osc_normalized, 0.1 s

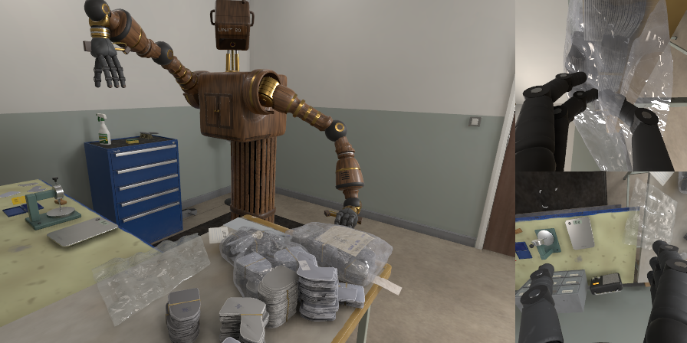R 687 7 563, -1 0 -100, 1 100 0, 126, tips 0 -75 145, 23 74 147, 0 74 147, -23 74 147. L 225 727 41, 96 24 -12, -12 -3 -99, 0, tips 0 8 144, 23 -27 147, 0 -9 146, -23 -27 147. Camera 1193 1117 547, -74 -61 -26, -64 77 1

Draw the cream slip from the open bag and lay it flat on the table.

[0.000, 0.000, 0.000, 0.000, 0.000, 0.000, -1.00, 0.000, 0.000, 0.000, 0.000, 0.000, 0.000, 0.000, 0.000, 0.000, 0.000, 0.000, 0.000, 0.000, 0.000, 0.000, 0.000, 0.000, 0.000, 1.00, 0.000, 0.000, 0.000, 0.000, 0.000, 0.000, 0.000, 0.000, 0.000, 0.000, 0.000, 0.000]
